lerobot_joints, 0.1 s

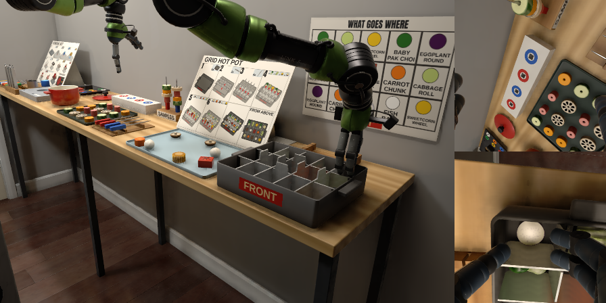R joints 53 20 56 37 -52 115, 449 -615 75, 0 -1 -100, -100 9 0, 39, tips 0 -28 145, 12 28 147, -12 27 147. L joints 5 30 70 -4 -108 -1, 706 293 252, 53 10 -84, -84 -5 -54, 126, tips 0 75 145, 12 -74 147, -12 -74 147. Torso joints 816. Base. Camera -323 -709 369, 83 44 -35, 48 -88 1
{"right_j1.pos": 52.6, "right_j2.pos": 19.7, "right_j3.pos": 56.4, "right_j4.pos": 36.8, "right_j5.pos": -52.4, "right_j6.pos": 115.4, "right_grip.pos": 31, "right_thumb_x.pos": 0.0, "right_thumb_y.pos": -28.3, "right_thumb_z.pos": 145.2, "right_index_x.pos": 11.5, "right_index_y.pos": 27.9, "right_index_z.pos": 147.2, "right_middle_x.pos": -11.5, "right_middle_y.pos": 27.3, "right_middle_z.pos": 146.8, "left_j1.pos": 5.5, "left_j2.pos": 30.4, "left_j3.pos": 70.2, "left_j4.pos": -3.5, "left_j5.pos": -107.8, "left_j6.pos": -0.8, "left_grip.pos": 100, "left_thumb_x.pos": 0.0, "left_thumb_y.pos": 75.2, "left_thumb_z.pos": 145.4, "left_index_x.pos": 11.5, "left_index_y.pos": -74.1, "left_index_z.pos": 146.5, "left_middle_x.pos": -11.5, "left_middle_y.pos": -74.1, "left_middle_z.pos": 146.5, "t1.pos": 816.2, "forward.pos": 0.0, "left.pos": 0.0, "turn_left.pos": 0.0}

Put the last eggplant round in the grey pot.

{"right_j1.pos": 52.5, "right_j2.pos": 19.1, "right_j3.pos": 58.6, "right_j4.pos": 36.0, "right_j5.pos": -53.6, "right_j6.pos": 116.8, "right_grip.pos": 31, "right_thumb_x.pos": 0.0, "right_thumb_y.pos": -28.3, "right_thumb_z.pos": 145.3, "right_index_x.pos": 11.5, "right_index_y.pos": 28.0, "right_index_z.pos": 147.1, "right_middle_x.pos": -11.5, "right_middle_y.pos": 27.5, "right_middle_z.pos": 146.8, "left_j1.pos": 5.5, "left_j2.pos": 30.4, "left_j3.pos": 70.2, "left_j4.pos": -3.5, "left_j5.pos": -107.8, "left_j6.pos": -0.8, "left_grip.pos": 100, "left_thumb_x.pos": 0.0, "left_thumb_y.pos": 75.2, "left_thumb_z.pos": 145.4, "left_index_x.pos": 11.5, "left_index_y.pos": -74.1, "left_index_z.pos": 146.5, "left_middle_x.pos": -11.5, "left_middle_y.pos": -74.1, "left_middle_z.pos": 146.5, "t1.pos": 816.3, "forward.pos": 0.0, "left.pos": -0.1, "turn_left.pos": 0.0}
